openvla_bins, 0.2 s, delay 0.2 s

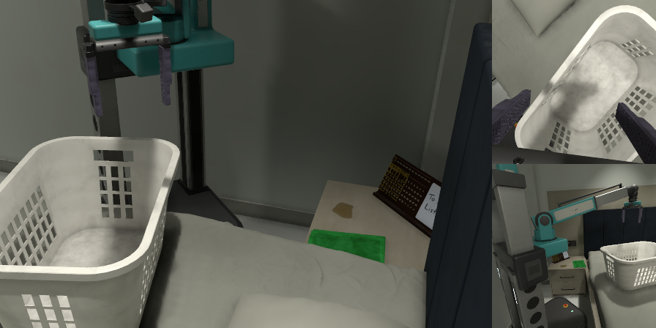R -227 -121 1073, -1 89 46, -89 21 -41, 128. Camera 1457, 1 -89 -46

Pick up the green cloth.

128 131 130 128 128 128 255
